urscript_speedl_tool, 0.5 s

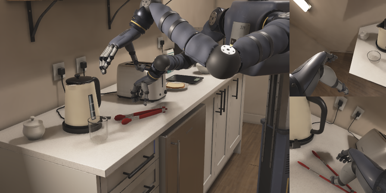R -33 482 1538, -12 99 -12, -68 1 73, 61, tips 15 9 124, 21 84 126, 4 85 125, -12 85 122, -27 87 109. L -84 232 1109, 0 100 0, 96 0 28, 96, tips 15 12 123, 21 -106 124, 4 -106 125, -13 -107 122, -28 -104 102. Camera 561, -1 29 96, 100 2 0

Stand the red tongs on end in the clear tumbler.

speedl(in_tool([-0.001, -0.009, 0.011, -0.02, 0.05, 0.10]), a=5) # right
rq_move(93) # right
set_thumb([0.000, 0.000, 0.000]) # right
set_index([0.000, 0.000, 0.000]) # right
set_middle([0.000, 0.000, 0.000]) # right
set_ring([0.000, 0.000, 0.000]) # right
set_little([0.000, 0.000, 0.000]) # right
speedl(in_tool([0.000, 0.000, 0.000, 0.00, 0.00, 0.00]), a=5) # left
rq_move(0) # left
set_thumb([0.000, 0.000, 0.000]) # left
set_index([0.000, 0.000, 0.000]) # left
set_middle([0.000, 0.000, 0.000]) # left
set_ring([0.000, 0.000, 0.000]) # left
set_little([0.000, 0.000, 0.000]) # left
